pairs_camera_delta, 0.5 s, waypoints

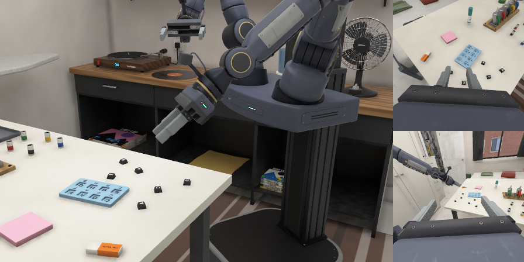R -47 -296 1233, -8 50 -86, -100 0 10, 110. L -77 6 849, -74 68 0, -24 -25 94, 38. Camera 442, 1 -94 -34

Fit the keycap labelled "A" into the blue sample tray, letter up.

R: position x=+1 y=+0 z=+0 rotation rx=-0.1 ry=-0.1 rz=+0.0 | L: position x=-34 y=+107 z=-15 rotation rx=+7.0 ry=+0.1 rz=-10.1
